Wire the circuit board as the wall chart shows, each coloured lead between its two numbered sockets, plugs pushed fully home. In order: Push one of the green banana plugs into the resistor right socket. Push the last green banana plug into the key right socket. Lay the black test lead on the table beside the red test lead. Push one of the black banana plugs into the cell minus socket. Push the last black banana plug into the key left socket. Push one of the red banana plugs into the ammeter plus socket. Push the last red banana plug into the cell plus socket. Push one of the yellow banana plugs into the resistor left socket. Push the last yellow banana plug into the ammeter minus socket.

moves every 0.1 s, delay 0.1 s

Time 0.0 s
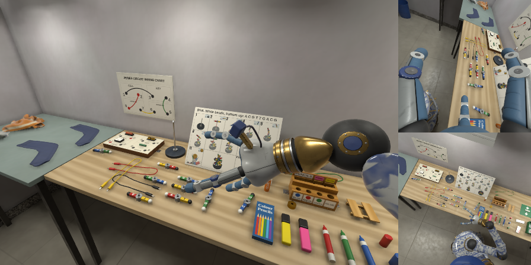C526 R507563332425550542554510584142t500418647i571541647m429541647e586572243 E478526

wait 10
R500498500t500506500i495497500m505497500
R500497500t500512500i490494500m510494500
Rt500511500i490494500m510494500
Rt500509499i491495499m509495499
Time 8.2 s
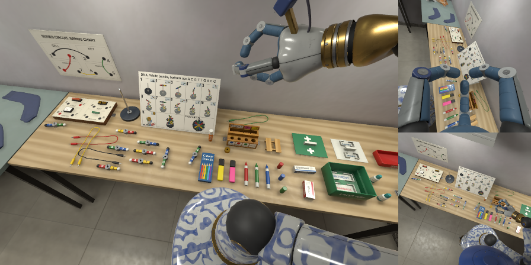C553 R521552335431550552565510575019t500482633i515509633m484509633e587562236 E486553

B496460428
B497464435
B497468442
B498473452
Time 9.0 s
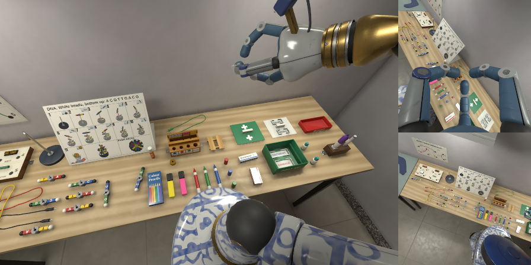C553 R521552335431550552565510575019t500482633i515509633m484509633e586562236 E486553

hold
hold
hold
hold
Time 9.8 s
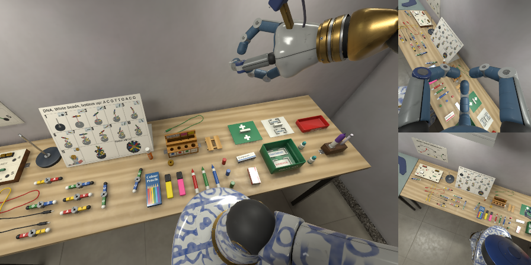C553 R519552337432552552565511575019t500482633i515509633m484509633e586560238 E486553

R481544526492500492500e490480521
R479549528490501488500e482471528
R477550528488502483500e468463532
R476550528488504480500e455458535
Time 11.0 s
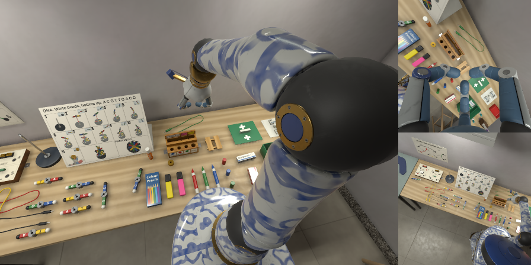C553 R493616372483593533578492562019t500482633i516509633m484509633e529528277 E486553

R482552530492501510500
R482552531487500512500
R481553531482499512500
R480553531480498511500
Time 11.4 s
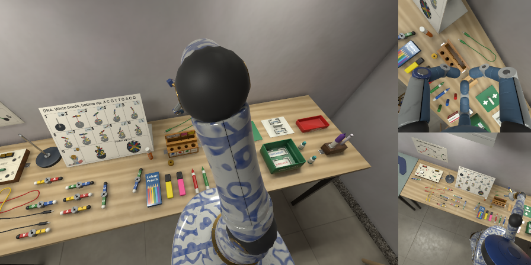C553 R485639384471594518578512561019t500482633i516509633m484509633e503537298 E486553

R479552530479498509500
R479551530479498506500
R478551530482499503500
R478550528485499502500
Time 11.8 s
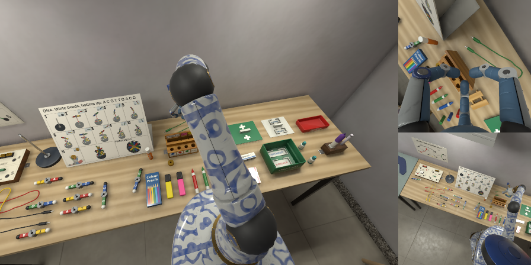C553 R476661397462592488574538555019t500482633i516509633m484509633e495562329 E486553

R483548516490500501500
R490545505494500500500
R493535499497500500500
R496525499
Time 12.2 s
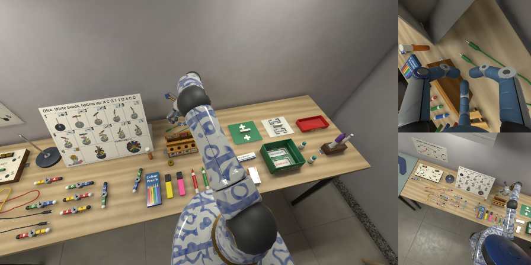C553 R470681402463589474574545550019t500482633i516509633m484509633e495588344 E486553

R498512499
hold
R500500500
hold
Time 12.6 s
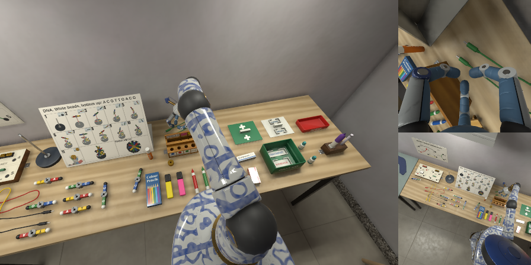C553 R469686402462589474574546550019t500482633i516509633m484509633e495593345 E486553

R500501499
R496508496498499504500
R492517494495499507500e504521506
R492524494495499507500
R493527494496499506500
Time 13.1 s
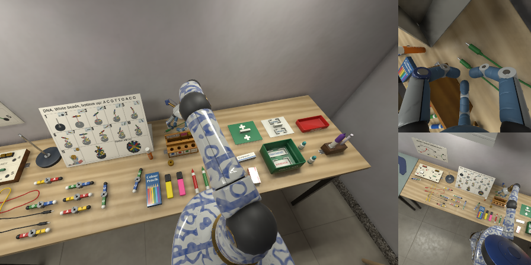C553 R467689400458586471571551549019t500482633i516509633m484509633e496597347 E486553

R496522496498499504500
R499515499
R500507500500500501500
hold
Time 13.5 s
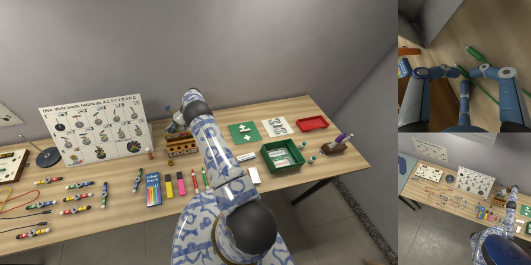C553 R465699398454582467567557548019t500482633i516509633m484509633e498606349 E486553

R500501500
hold
Rt500501500i499500500m501501500
Rt500505500i495498500m504498500
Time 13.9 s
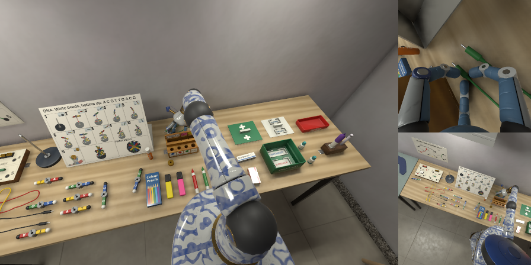C553 R465699399453582467567557548019t500482633i516508633m484508632e498607349 E486553

Rt500505500
Rt500505500i495498500m504498500
Rt500504500i495498500m505498500
Rt500499500i495498500m505498500
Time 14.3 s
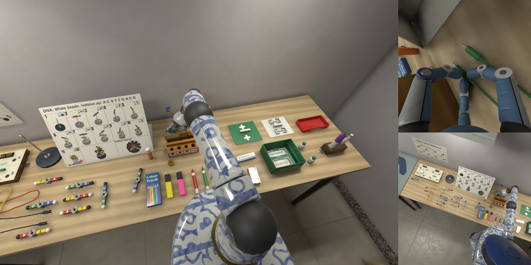C553 R465699399453582467567557548010t500487633i511506633m488506632e498607349 E486553

Rt500499500i499500500m501500500
Rt500502499i497498497m503499498
Rt500503498m503499497
Rt500504498i497498497
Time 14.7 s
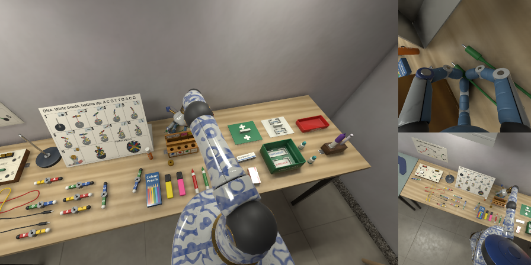C553 R465699399453582467567557548008t500487632i510505633m489505633e498607349 E486553

R500501500t500502499
hold
R500501500t500500501i497498498m503499498
hold
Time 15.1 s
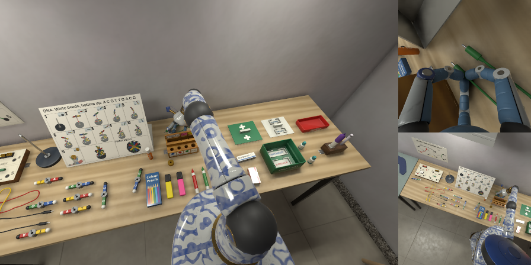C553 R465699399453582467567557548005t500489631i509505632m490505632e498607349 E486553

R500502500
R500499500
R500496499
R499491500
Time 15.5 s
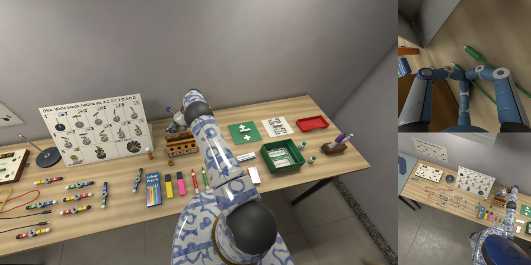C553 R465699398453582467567557548005t500489631i509504632m490505632e498606349 E486553

R500488500
R500486500i497500498
R500484500
R500484500t500502500i497499499
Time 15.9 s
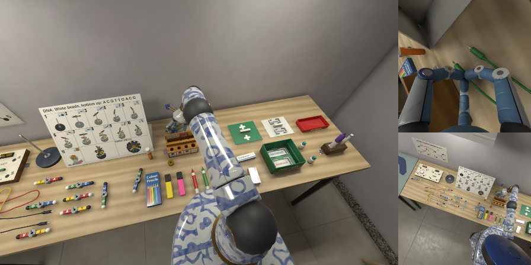C553 R465694399453582467567557548004t500489632i508504632m491505632e498603348 E486553

R501485500
R501490500m503499499
R500495500i497499498
Rt500501499
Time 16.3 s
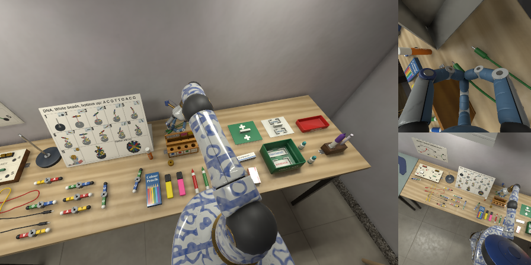C553 R465688399453582467567557548002t500491632i508504632m491504632e498598347 E486553

Ri496499498m504499498
hold
R500494500
R501484500
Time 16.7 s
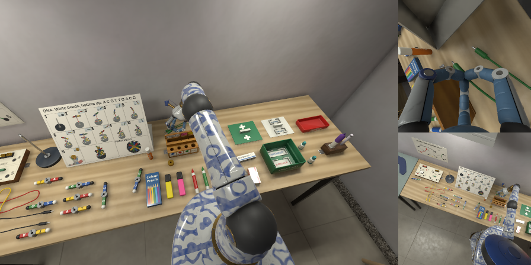C553 R465688399453582467567557548002t500491631i508504632m491504632e498598347 E486553

R502472501503497500500
R502461504508492500500
R503454506514486500500
R505452507520480500500e493458480
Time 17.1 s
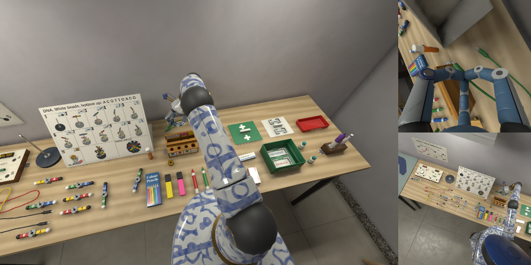C553 R466675400456585471563553557002t500491631i508504632m491504632e497590345 E486553

R505453507523476500500e493459478
R504456506523475499500e495462477
R504459506522474497500
R504461506522473495500
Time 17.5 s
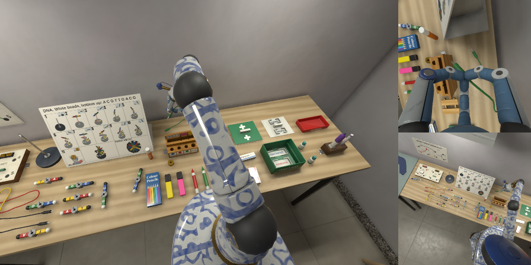C553 R468656403464592487537527589002t500491631i508504632m491504632e495572336 E486553

R504463506522473494500
R504465505521474493500
R504466505519474491500
R503467505518473490500
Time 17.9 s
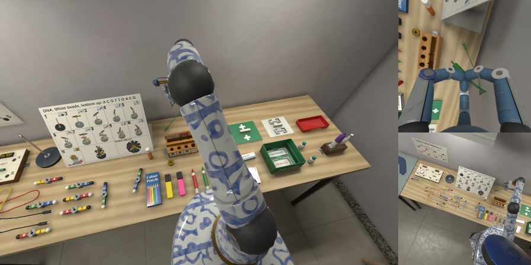C553 R470640406474596505499495600002t500491631i508504632m491504632e495559326 E486553

R502467505518473489500
R503468504518474488500
R503468504517473486500
R503467504516473485500
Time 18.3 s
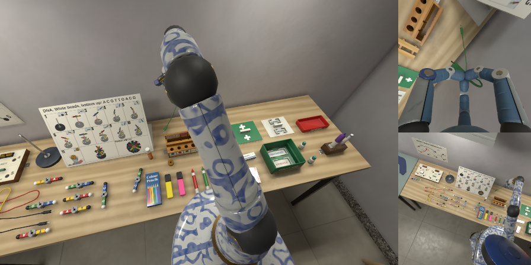C553 R472626409485596523457473586002t500491631i508504632m491504632e495550317 E486553

R503466505515474484500
R503466505514474482500
R503465505514475481500e498491482
R503464505513476480500
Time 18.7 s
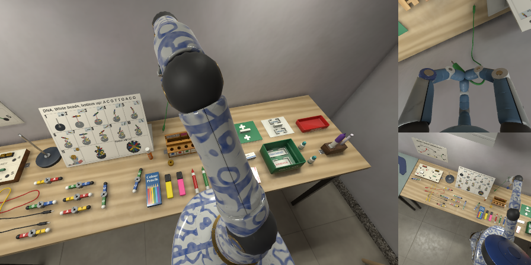C553 R474609412498591542417475550002t500491631i508504632m491504632e496543307 E486553

R502462504512476479500
R502460504511476478500
R503455503511478477500
R502449503510479476500
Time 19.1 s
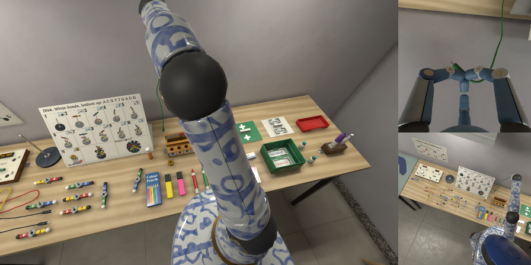C553 R475594414507583556402496518002t500491631i508504632m491504632e497541302 E486553

R502446500507483480500
R503443496504490486500
R503446489502496489500
R503455482500498490500
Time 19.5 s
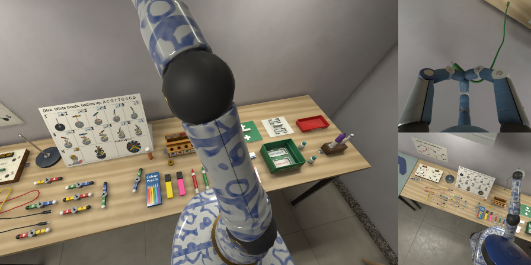C553 R477570413515575565402522497002t500491631i508504632m491504632e499538299 E486553

R503465476499499490500
R504474470498499488500
R504485465496499483500
R504495459495498478500
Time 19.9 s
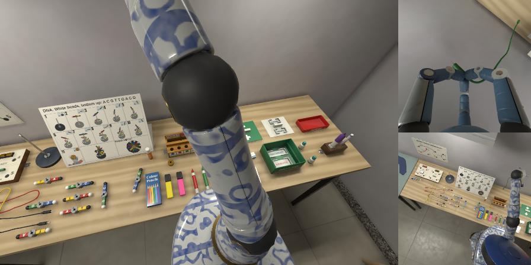C553 R479555400528572563409542493002t500491631i508504632m491504632e499536293 E486553

R505501457494498475500
R506502456493499474500e497495478
R505503456492499473500
R505503456491499473500
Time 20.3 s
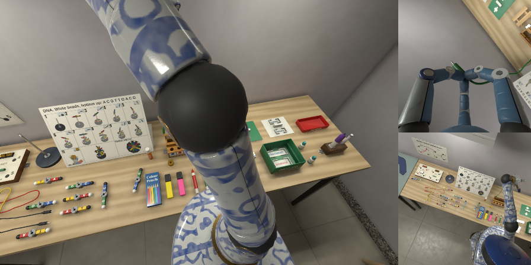C553 R482555383549564559428568486002t500491631i508504632m491504632e500534285 E486553

R506502459492500477500
R506502463493500483500
R504503468495501487500
R504502474496501489500
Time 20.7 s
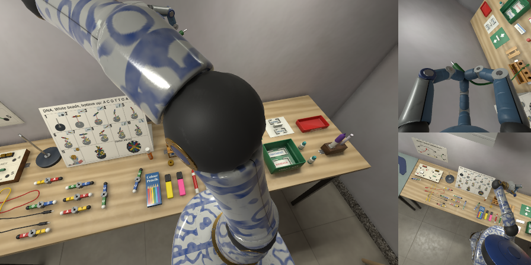C553 R484555366566552554452585476002t500491631i508504632m491504632e502532279 E486553

R503502480496501492500
R502502485497501494500
R501501491
R500501496499500498500
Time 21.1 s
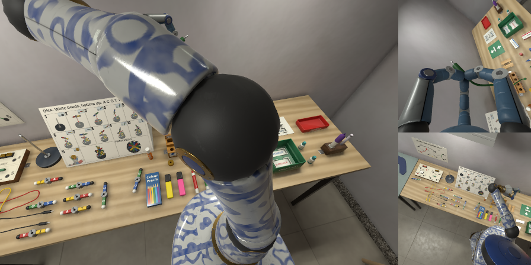C553 R485555358572547552461588473002t500491631i508504632m491504632e504531276 E486553

hold
hold
hold
hold
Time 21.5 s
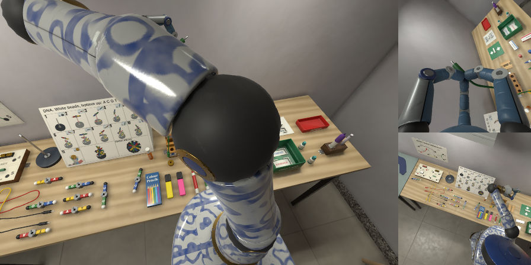C553 R485555357572546551463589473002t500491631i508504632m491504632e505531276 E486553

B500503500
B499506500
B499508500
B498511500
